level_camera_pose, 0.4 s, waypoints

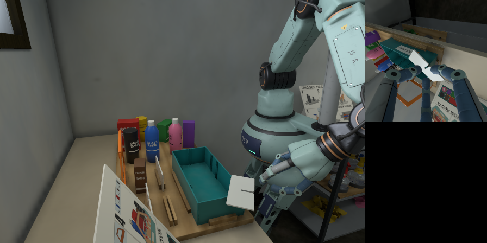R 221 314 437, -52 77 38, -24 29 -93, 24, tips 0 -20 147, 17 10 146, -17 10 147. Base. Camera 455, 0 33 94, 100 0 0
R555579359448577538476529407024t500500500i500500500m500500500 B500500500

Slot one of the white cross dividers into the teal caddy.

R556582357438564545502559419024
